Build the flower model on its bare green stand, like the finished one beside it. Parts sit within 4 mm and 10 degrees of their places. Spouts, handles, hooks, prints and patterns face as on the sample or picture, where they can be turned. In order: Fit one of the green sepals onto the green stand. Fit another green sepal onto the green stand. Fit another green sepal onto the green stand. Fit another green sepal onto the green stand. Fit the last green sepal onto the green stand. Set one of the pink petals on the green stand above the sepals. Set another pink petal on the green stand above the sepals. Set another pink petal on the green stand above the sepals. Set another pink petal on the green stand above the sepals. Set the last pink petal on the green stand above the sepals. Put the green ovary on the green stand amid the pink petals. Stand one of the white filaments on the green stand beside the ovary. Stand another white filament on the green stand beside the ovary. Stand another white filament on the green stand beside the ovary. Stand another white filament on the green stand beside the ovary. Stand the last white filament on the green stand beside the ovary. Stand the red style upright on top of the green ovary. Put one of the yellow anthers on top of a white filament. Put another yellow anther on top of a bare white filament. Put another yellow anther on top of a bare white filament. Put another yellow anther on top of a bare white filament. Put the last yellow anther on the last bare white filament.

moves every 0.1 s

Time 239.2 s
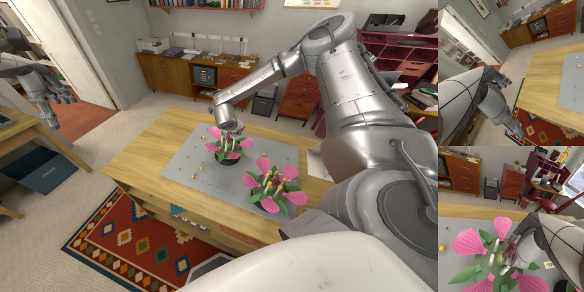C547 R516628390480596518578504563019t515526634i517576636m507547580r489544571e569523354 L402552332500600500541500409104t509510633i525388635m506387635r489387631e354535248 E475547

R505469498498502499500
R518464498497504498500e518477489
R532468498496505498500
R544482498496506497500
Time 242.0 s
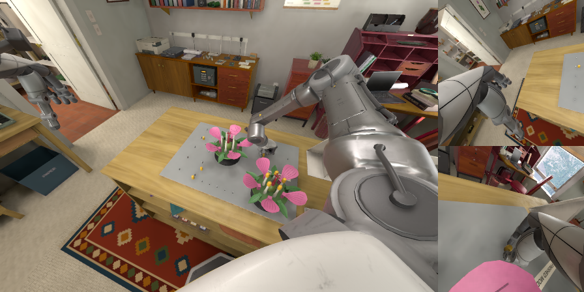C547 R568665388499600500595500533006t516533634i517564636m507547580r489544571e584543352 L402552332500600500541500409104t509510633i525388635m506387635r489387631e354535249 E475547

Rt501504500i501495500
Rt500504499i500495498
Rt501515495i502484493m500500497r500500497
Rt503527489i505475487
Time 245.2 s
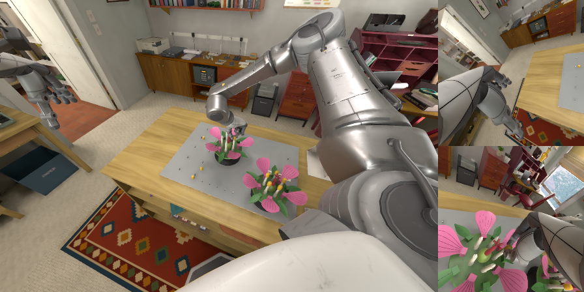C547 R522626385501600500588499548002t516536634i517561635m507549568r489546560e562521355 L402552332500600500541500409104t509510633i525388635m506387635r489387631e354535249 E475547

R500504499t503529488
R500502499t503529488
Rt503529488
Rt503529488
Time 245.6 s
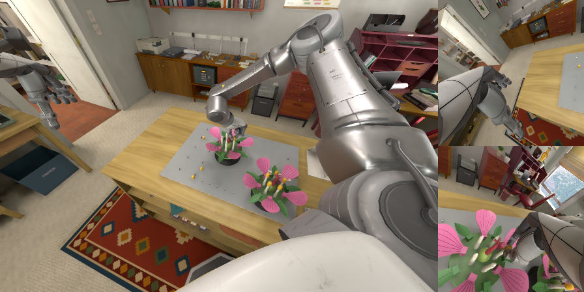C547 R522627385501600500588499548002t516536634i517561635m507549568r489546560e562522355 L402552332500600500541500409104t509510633i525388635m506387635r489387631e354535249 E475547

Rt503529488
R501501499t503529488
R501504499499500502500t503529488
R501507498497500503500t503529488
R501508498t503529488
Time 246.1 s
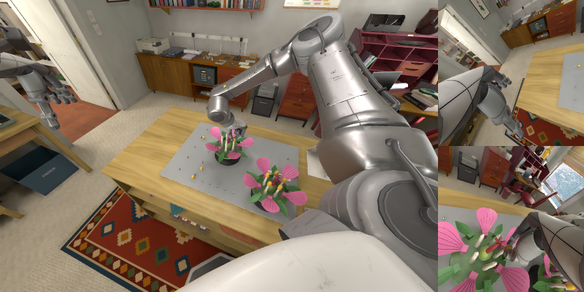C547 R522629385498600498588502548002t516536634i517561635m507549568r489546560e563523355 L402552332500600500541500409104t509510633i525388635m506387635r489387631e354535249 E475547

R502509499t502529488
R502508499t502529488
R502508499t502529488
Rt502528488
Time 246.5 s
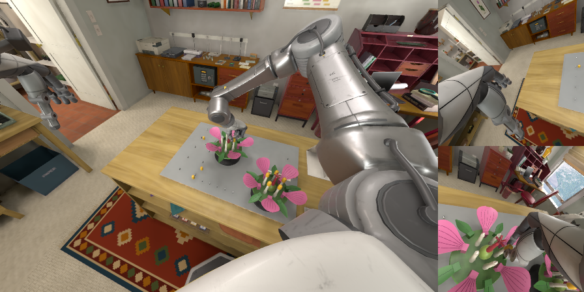C547 R522630385498600498588503548002t516536633i517561635m507549568r489546560e564524356 L402552332500600500541500409104t509510633i525388635m506387635r489387631e354535249 E475547

Rt503529488
R502504500t503528488
R501502499t503529488
R501502499t503529488
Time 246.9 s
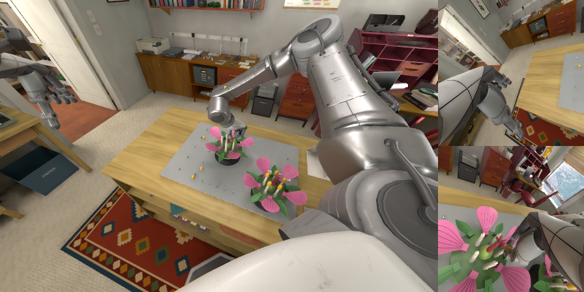C547 R522630385498600498588503548002t516536633i517561635m507549568r489546560e563524356 L402552332500600500541500409104t509510633i525388635m506387635r489387631e354535249 E475547

Rt503528488
Rt503528488
Rt503528488
Rt503528488
R502506499t503528488
R502510499t503528488
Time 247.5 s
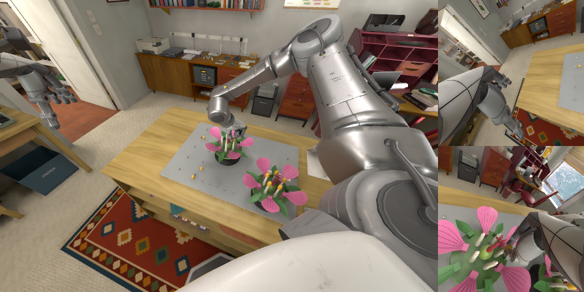C547 R521630385498600498588503548002t516536633i517561635m507549568r489546560e563524355 L402552332500600500541500409104t509510633i525388635m506387635r489387631e354535249 E475547

R502510499t503528488
Rt503528488
R502506500t503528488
R502503500t503529488
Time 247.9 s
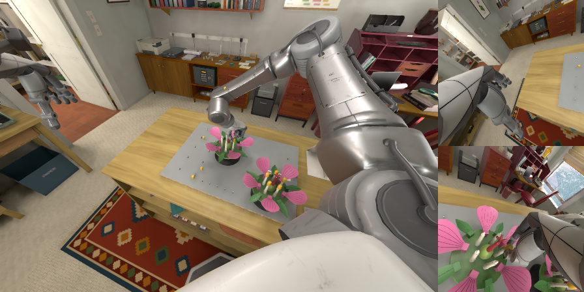C547 R521630385498600498588503548002t516536633i517561635m507549568r489546560e563525356 L402552332500600500541500409104t509510633i525388635m506387635r489387631e354535250 E475547

Rt503529488
Rt503529488
R502503499t503529488
Rt503528488
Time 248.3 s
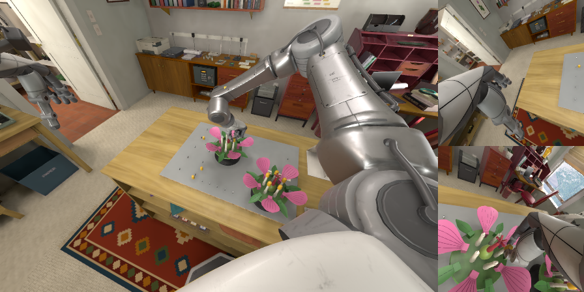C547 R521630385498600498588503548002t516536633i517561635m507549568r489546560e563524356 L402552332500600500541500409104t509510633i525388635m506387635r489387631e354535249 E475547

Rt502522492i504478490
R502501499t500508498i501492498
R501499499t500499500i499500500
Ri499500500
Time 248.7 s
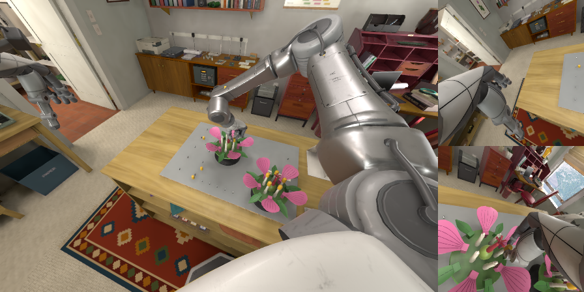C547 R521630385498600498588503548005t516535633i517563636m507549568r489546560e564524355 L402552332500600500541500409104t509510633i525388635m506387635r489387631e354535249 E475547

R501500499i500500499
Rt500500499i500500499
Rt500498500i500503500
Rt499497500i499503500
Ri499503500
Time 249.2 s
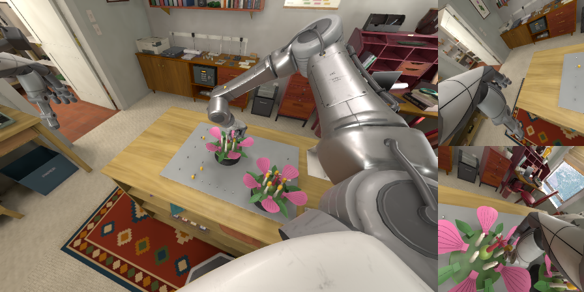C547 R522630385498600498588503548008t516532633i517565635m507549568r489546560e564524355 L402552332500600500541500409104t509510633i525388635m506387635r489387631e354535249 E475547

Rt500499500i500503500m500500502r500499503
Ri500503500m500501504r500499506
R500497499t500501501m500500505r500497507
R500487498503500497500m500498508r500499506
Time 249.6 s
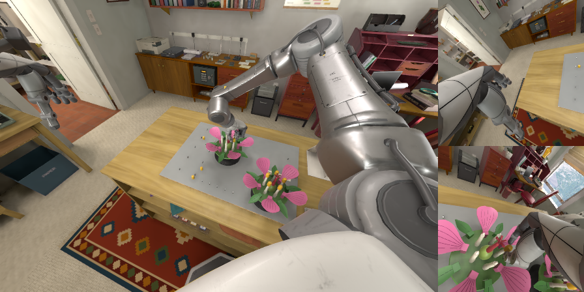C547 R522630385498600498588503548011t515531633i517569635m507549572r489544566e564524355 L402552332500600500541500409104t509510633i525388635m506387635r489387631e354535249 E475547

R499478497505500495500t500500501r500499504
R499483497504500496500i499500500r500500503
Rm499500502
R500499499500500499500m499500502
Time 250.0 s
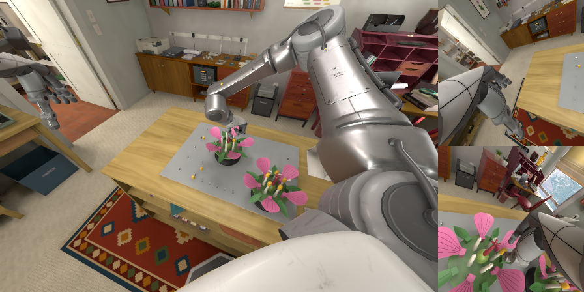C547 R522623384503600503588496547010t515531634i516569635m507547578r489543571e562520355 L402552332500600500541500409104t509510633i525388635m506387635r489387631e354535249 E475547

R500500500
Rt500502500
R501501499t501505500i500496500
R501501499t501505500
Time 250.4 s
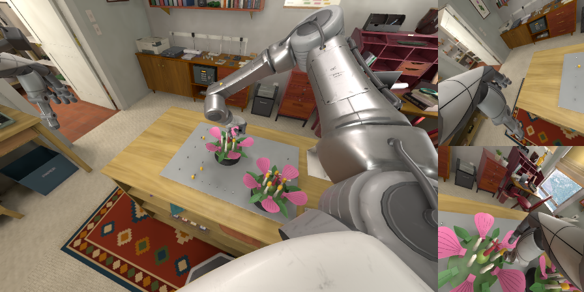C547 R521624384504600502588496547008t516533634i516569635m506546579r489543571e561521354 L402552332500600500541500409104t509510633i525388635m506387635r489387631e354535248 E475547

Rt501505500
R500500500t501505500i501496500
Rt501504500
Rt501504500i501496500
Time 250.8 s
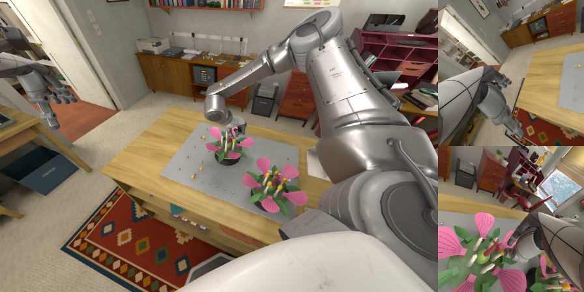C547 R521624385504600502588496547000t517539634i517564635m506547580r489543571e561521355 L402552332500600500541500409104t509510633i525388635m506387635r489387631e354535249 E475547

Rt501504500i500496500
R501499498t501504500i500496500
Rt501504500i500496500
R501500499i500496500
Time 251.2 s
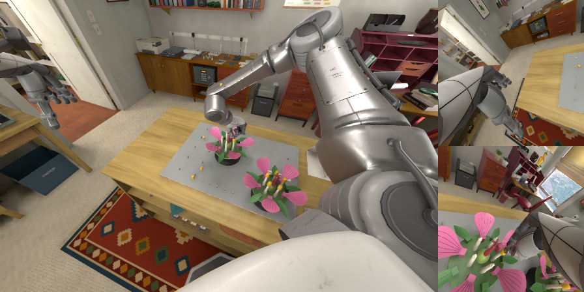C547 R521624384504600502588496547000t517544634i518560635m506547580r489543571e561521355 L402552332500600500541500409104t509510633i525388635m506387635r489387631e354535249 E475547

R501503499t500501500i500497500
R501507499t501510497i502491497m500500499r500500499
R501508499t501513496i502488496m501500496r500500497
R502510499t501514495i502486494
